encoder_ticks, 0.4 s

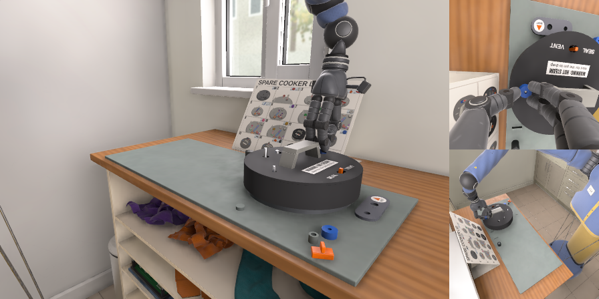R joints 110 20 -129 76 -72 30 -58, 885 -208 103, -15 -5 -99, -93 -32 16, 12, tips 0 -18 176, 15 17 177, -15 16 178. Torso joints 716. Base. Camera 362 -701 278, 43 86 -27, 89 -45 -1
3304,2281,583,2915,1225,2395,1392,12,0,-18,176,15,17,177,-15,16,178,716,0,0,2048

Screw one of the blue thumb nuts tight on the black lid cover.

3259,2355,692,2927,1204,2355,1887,0,0,-9,173,15,12,176,-15,10,176,716,0,0,2048
